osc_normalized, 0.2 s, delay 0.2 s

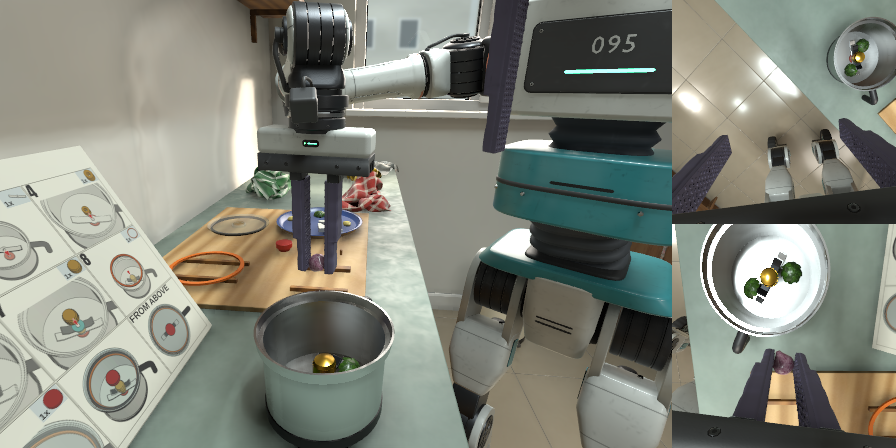R 476 -220 131, -1 -1 -100, 47 -89 0, 23. L 465 45 302, 0 0 -100, 0 -100 0, 128. Base. Camera 786 82 334, -71 -62 -33, -66 75 1

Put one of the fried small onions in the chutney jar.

[0.163, 0.180, -0.057, 0.005, 0.004, 0.179, 0.68, 0.000, 0.000, 0.000, 0.000, 0.000, 0.000, -1.00, 0.000, 0.000, 0.000]
